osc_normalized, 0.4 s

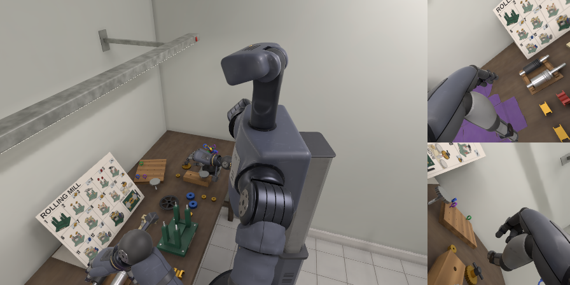R 303 -465 138, 54 -52 -66, 77 -2 64, 16, tips 15 25 125, 15 69 126, 6 43 74, -10 41 66, -21 40 60. L 454 239 289, 0 0 -100, -95 30 0, 96, tips 15 12 123, 21 -106 124, 4 -106 125, -13 -107 122, -28 -104 102. Base. Camera 190 622 981, -1 -84 -55, -100 0 1

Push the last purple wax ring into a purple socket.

[0.567, 0.065, -0.142, 0.085, 0.216, 0.194, 0.67, 0.000, 0.000, 0.000, 0.000, 0.000, 0.000, 0.000, 0.000, 0.000, 0.000, 0.000, 0.000, 0.000, 0.000, 0.000, 0.000, 0.000, 0.000, 0.000, 0.000, 0.000, -1.00, 0.000, 0.000, 0.000, 0.000, 0.000, 0.000, 0.000, 0.000, 0.000, 0.000, 0.000, 0.000, 0.000, 0.000, 0.000, 0.000, 0.000, 0.000]
